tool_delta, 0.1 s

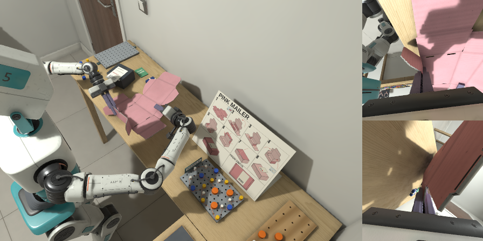R -119 1014 877, -58 37 73, -53 -85 0, 3. L -339 1058 880, 48 63 -61, 78 0 62, 3. Base. Camera 1125, 0 79 62, 100 0 0

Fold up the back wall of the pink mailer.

R502505499500502481499 L499500501500499500497 B500500500
